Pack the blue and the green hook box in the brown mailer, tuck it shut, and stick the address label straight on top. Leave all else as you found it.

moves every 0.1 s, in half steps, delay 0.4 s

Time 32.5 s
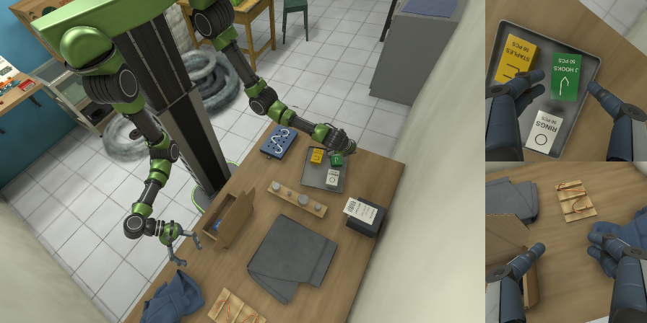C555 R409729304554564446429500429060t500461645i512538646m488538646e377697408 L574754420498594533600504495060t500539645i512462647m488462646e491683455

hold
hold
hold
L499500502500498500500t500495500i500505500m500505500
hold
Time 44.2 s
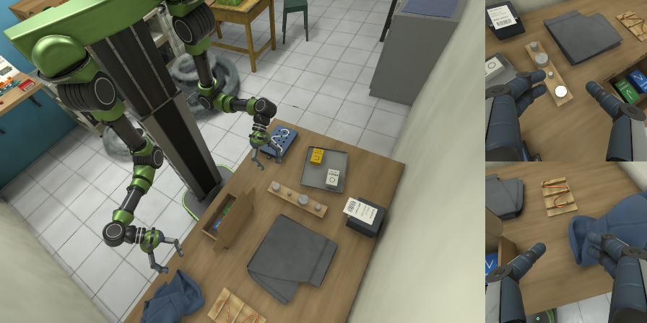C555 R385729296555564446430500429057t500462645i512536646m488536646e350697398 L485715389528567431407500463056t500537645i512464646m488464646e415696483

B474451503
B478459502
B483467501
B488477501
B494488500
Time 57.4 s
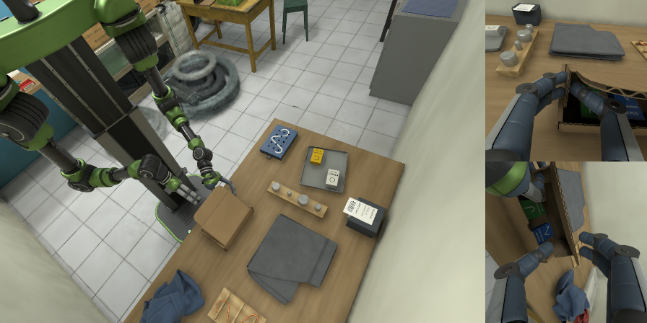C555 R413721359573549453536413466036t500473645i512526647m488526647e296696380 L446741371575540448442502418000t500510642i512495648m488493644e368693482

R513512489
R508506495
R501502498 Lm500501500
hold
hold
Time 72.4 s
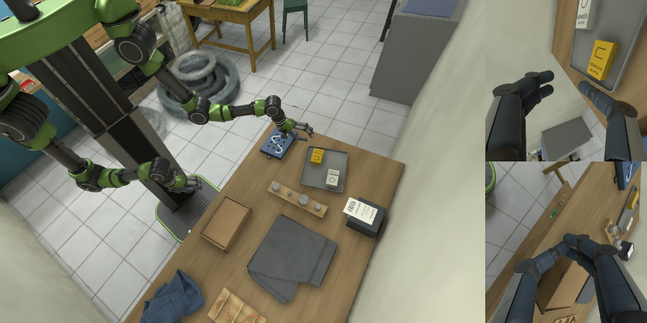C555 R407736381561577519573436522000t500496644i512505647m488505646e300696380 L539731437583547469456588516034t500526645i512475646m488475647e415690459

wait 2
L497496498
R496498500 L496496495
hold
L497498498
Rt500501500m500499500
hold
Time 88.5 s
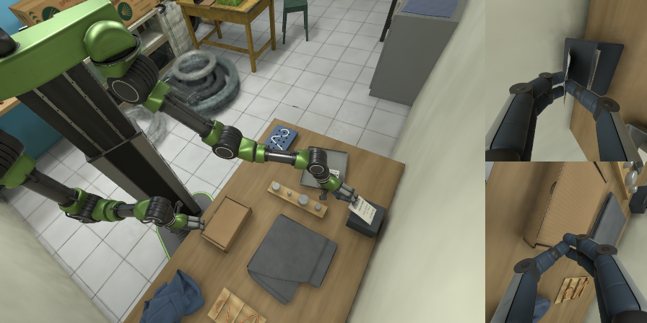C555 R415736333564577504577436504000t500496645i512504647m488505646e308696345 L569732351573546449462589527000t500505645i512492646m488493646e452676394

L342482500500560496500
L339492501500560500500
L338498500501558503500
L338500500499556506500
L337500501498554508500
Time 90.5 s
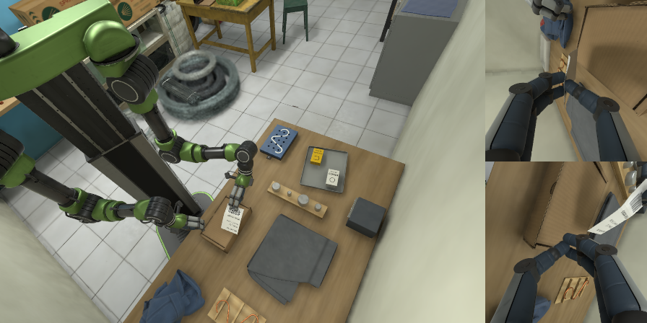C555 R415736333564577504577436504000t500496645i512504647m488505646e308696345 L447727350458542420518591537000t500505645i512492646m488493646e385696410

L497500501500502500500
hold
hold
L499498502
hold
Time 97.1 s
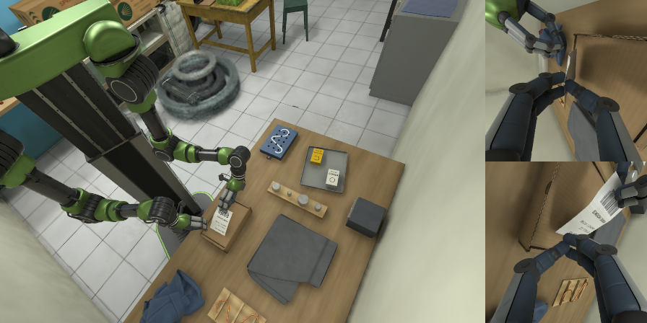C555 R419737334564577504576436504000t500496645i512504647m488505646e312696345 L440733350453543423524590536000t500505645i512492646m488494646e380695412

R530522508 L505530512519500488500
R532526509 L503530511519500488500
R529528510 L502528508519500488500
R526528511 L500524507515500490500
R521524508 L500516504511500493500
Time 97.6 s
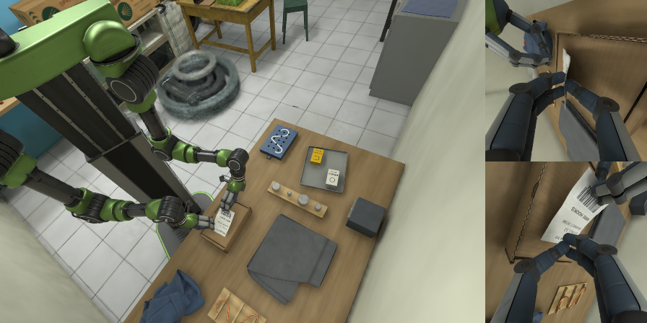C555 R426740335564577504577436504000t500496645i512504647m488505646e318695344 L441740353456554428530584545000t500505645i512492646m488494646e378695413

R514526508 L500510504508500495500
R508526507
R501524505
R499520502 L497498501
R497514501t500503499i500496498m500496499
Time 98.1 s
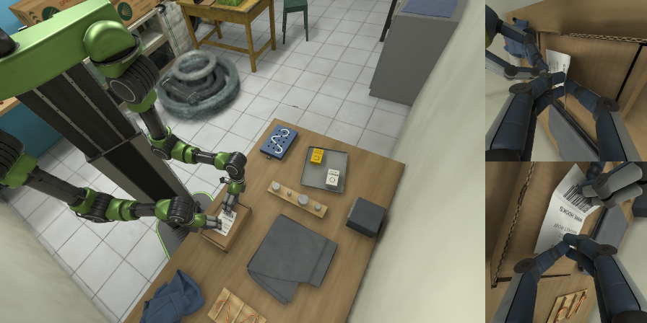C555 R431746336564577503577436504000t500496645i512504647m488505646e323694344 L442745354460564434535577553000t500505645i512492646m488494646e378695414

R497512501t500509495i500490495m500490496
Rt500514492i500485492m500485493
Rt500512493i500486493m500486493
hold
Rt500508496i500490496m500490496
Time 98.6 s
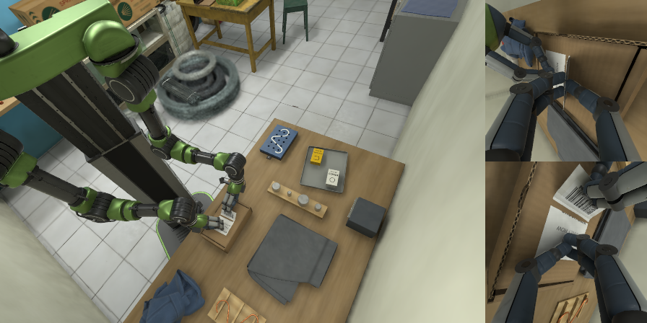C555 R432749337564576503576435504000t500500643i512505647m488505646e323694344 L442745354461565435535576554000t500506645i512493645m488494646e378695414

Rt500504499i500494498m500493498 L500498500
Rt500500501i500497499m500497499
R497508501 L500498500505500496500t500495498i500504498m500506497
R497512501 L498496499515500490500t500501500i500501500m500501500
Rt500498501i500496499m500496499 L496494495525500485500t500502500i500498500m500498500
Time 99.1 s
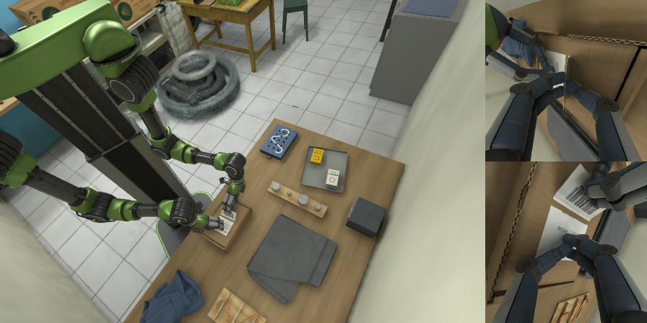C555 R432749337565576503576435504000t500500642i512504646m488504646e323694344 L442745354460565435535576554000t500506645i512493645m488494646e378695415

Rt500499500i500495498m500495498 L494494494533500480500t500503500i500497500m500497500
L495496492539500477500t500504500i500496500m500496500
Rt500499501 L495498492540500475500t500510500i500492500m500492500
L495498492538500476500t500511500i500494501
L496498495534500478500t500511500i500496501
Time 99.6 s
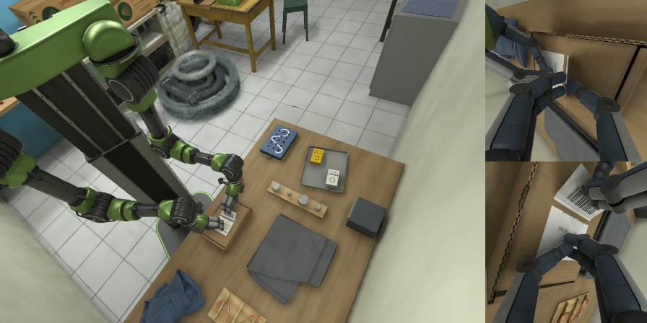C555 R432749337565576503576435504000t500501642i512506647m488506647e323694344 L441745354465574443540567562000t500507645i512491645m488492646e378695417

L500498500524500484500t500507500
L505496508515500490500
L508496514
L510494518t500502500
L509494517t500501500
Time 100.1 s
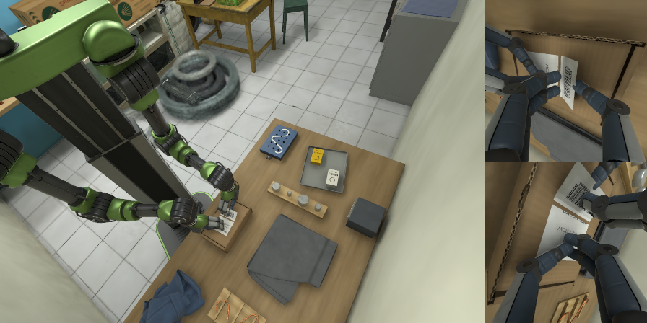C555 R432749337565576504576435504000t500502642i512506647m488506647e323694344 L441745353479591464549542576018t500519645i512484646m488485646e382695419

hold
hold
Lt500501500
hold
Lt500501500
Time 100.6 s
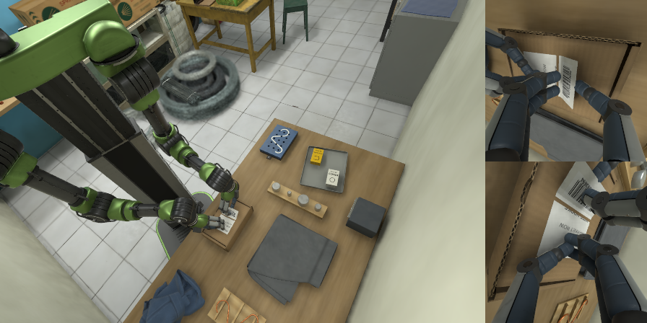C555 R432749337565576504576435504000t500502642i512506647m488507647e323694344 L442745355480592467550539577017t500519645i512484646m488484646e382695419

L500498504t500499500
R494514499 Lt500498500
R494516499 L499500502
L501500503
L502500504t500499500
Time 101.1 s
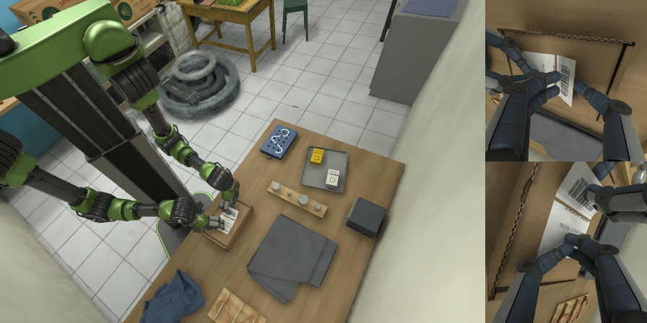C555 R432749337565576504576435504000t500502642i512506647m488507647e323694344 L443744356481592467550539578018t500520645i512484646m488484646e382695419

L502500504
L502500504
L502500504
hold
L501498503
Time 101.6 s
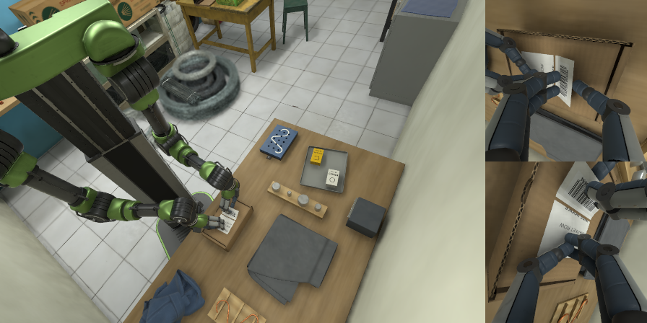C555 R432749337565576504575435504000t500502642i512507647m488507647e323694344 L443745357481592467550539577016t500517645i512484646m488484646e382695419

hold
hold
hold
hold
hold
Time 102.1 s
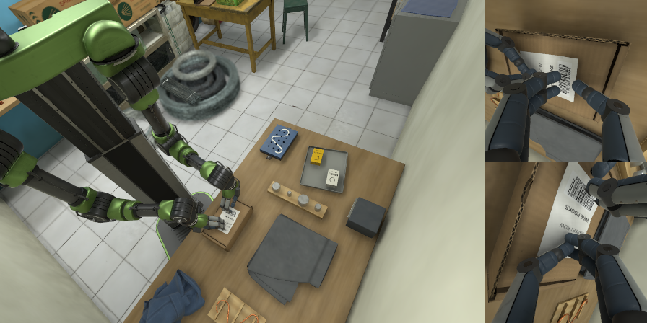C555 R432749337565576504575434504000t500502642i512507647m488507647e323694344 L443744357480592467550539577016t500517645i512484646m488484646e382695419

L501500498
L501502498
hold
hold
hold
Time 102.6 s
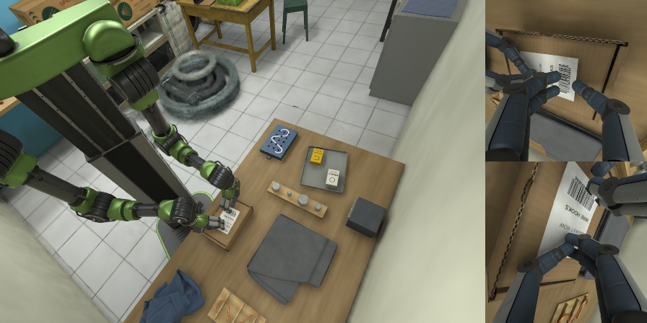C555 R432749337565576504575434504000t500502642i512507647m488507647e323694344 L443744357480592467550539577016t500517645i512484646m488484646e382695419

R497514498 L504494505496500502500t500505500i500495500m500495500
R496512500 L509486512494500503500t500513500i500487500m500487500
R499508502 L518470529486500508500t500521500i500479500m500479500
R501504505 L526454543479500513500i500482500m500482500
R506504513501502503500 L533440554471494518500t500511500i500488500m500488500
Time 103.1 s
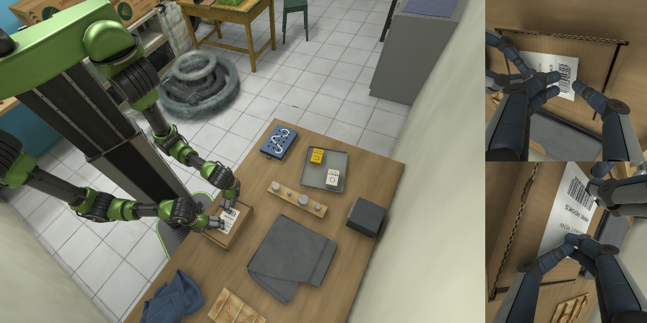C555 R432749337565576504575435504000t500502642i512507647m488507647e323694344 L444745357480592466550539577017t500518645i512484646m488484646e382695419

R512504523 L538434562466486519500
R517504531 L538440562466472515500
R521504535t500498501i500495498m500496498 L536450561466458510500
R522504538m500495498 L533464559471444506500
R520504537t500499500i500494498 L531472558474436505500
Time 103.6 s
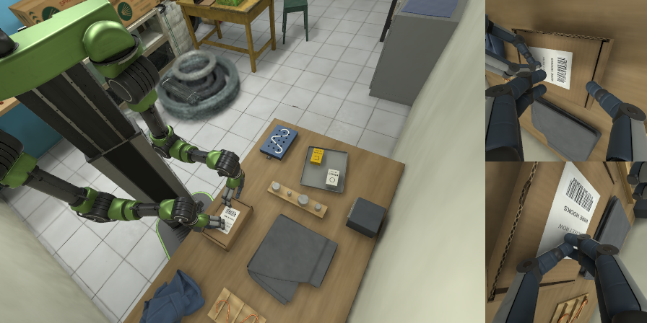C555 R433749338565576503576435504000t500501643i512506647m488506647e325694344 L449735365473583452543555571058t500538646i512463647m488463646e379695415

R520506537t500501500m500494498 L530476555476432505500
R518506536t500502499i500493497m500493497 L530476552476432505500
R520504537t500503499 L529478549476434505500
R520506537t500500501i500495498m500495498 L528480547479438504500
R520506537 L523484539483448502500
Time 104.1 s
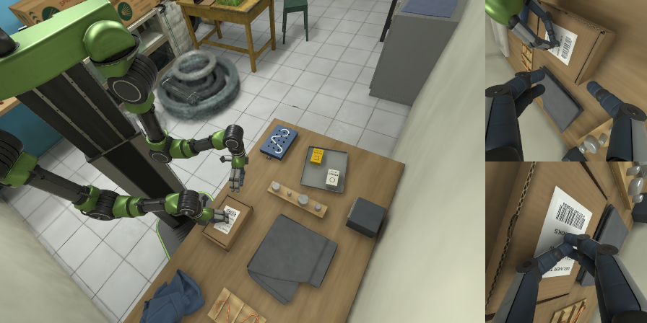C555 R438749345564576503576435503000t500501642i512505647m488506646e329693346 L457727376492569428513572568059t500539646i512462647m488462646e375694409

R520506537 L516488528487462502500
R516506532 L509492517493478500500
R513506526t500497501i500497499m500497499
R509506517i500496499
Rt500498501i500496498m500496499
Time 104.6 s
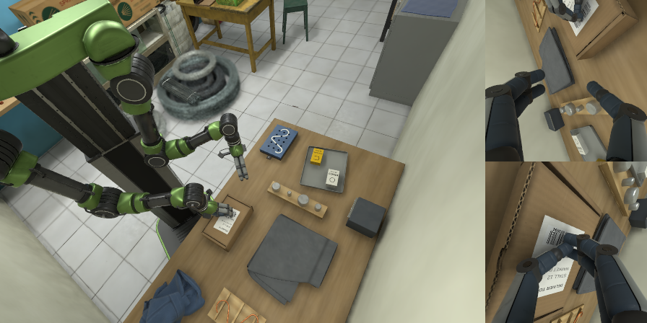C555 R442749352565576503576435503000t500501643i512505647m488506647e333691348 L463723385522558422486581557059t500539646i512462647m488462646e370693403

Rt500500501i500494497m500494498
Rt500501500i500494497
Rt500502499i500494497m500493497
Rt500500501i500495498m500495498
R497498501t500497501i500498499m500498499
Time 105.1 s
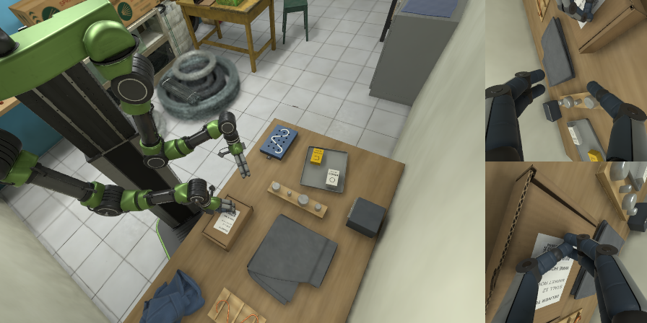C555 R444749356565576503576435503000t500501643i512505647m488506647e336691348 L463722386525557422483582555059t500539646i512462647m488462646e370693402

R497488501t500485503i500509500m500509500
R493470496500500500500t500474503i500516500m500517500
R487450483499498497500t500471503i500520500m500522500
R470440459500498493500t500474501i500520500m500519500
R453438433501496487500t500482500
R439440411503494483500t500494500
R431444397501494482500
R427448387502494480500t500502500
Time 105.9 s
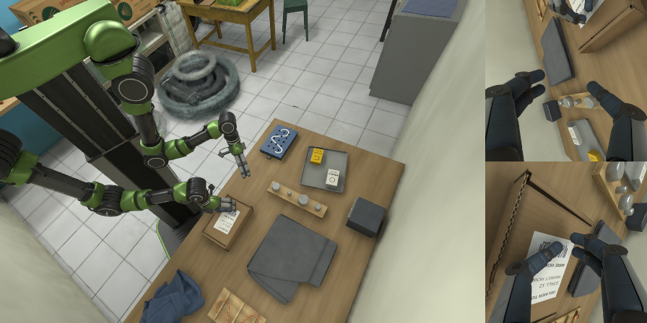C555 R444744355565576503576435504027t500477646i512520647m488522647e333692348 L464723386525557422483582555059t500539646i512462647m488462646e370693402

R425450386501494479500t500502500
R425452386501494479500
R427452392501494479500
R436458407501496482500
R450468427501496487500
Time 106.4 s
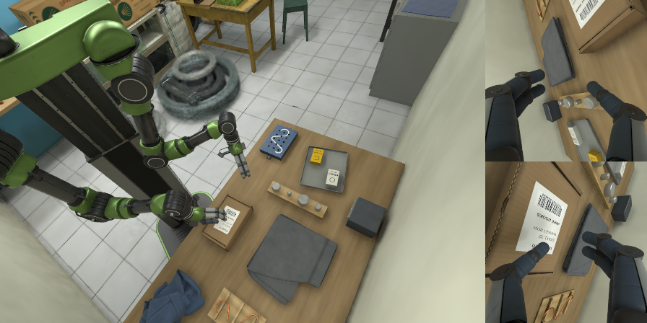C555 R431732335573568507568427506046t500467646i512531646m488530647e317696344 L464722386525557422483582555059t500539646i512462647m488462646e370693402

R467478453499498490500
R484488476
R493496491
hold
hold
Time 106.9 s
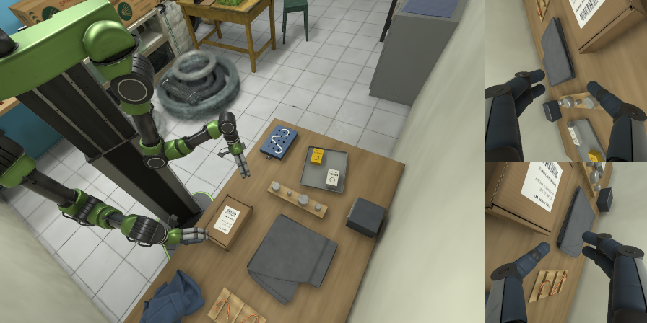C555 R419723316580558511558419507045t500468646i512531646m488530647e307696344 L463722386525557422483582555059t500539646i512462647m488462646e370693402

hold
hold
hold
hold
hold
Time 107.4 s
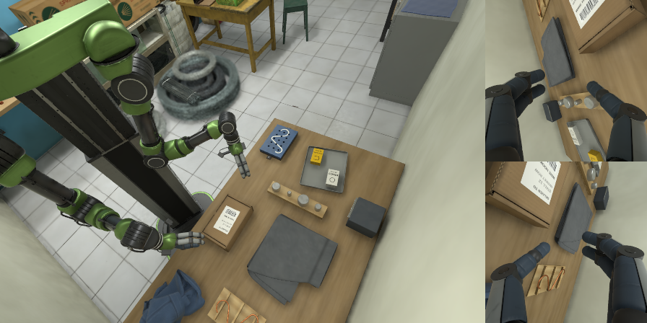C555 R418722313581557511556418508045t500468646i512531646m488530647e306696345 L464722386525557422483582555059t500539646i512462647m488462646e370693402

hold
hold
hold
hold
hold
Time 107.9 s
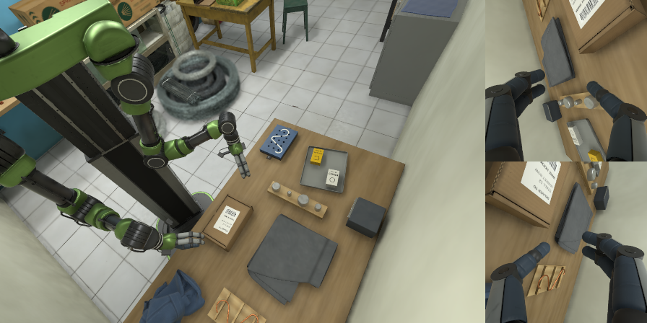C555 R418723314581557511556418508045t500468646i512531646m488530647e306696345 L464722386525557422483582555059t500539646i512462647m488462646e370693402

done
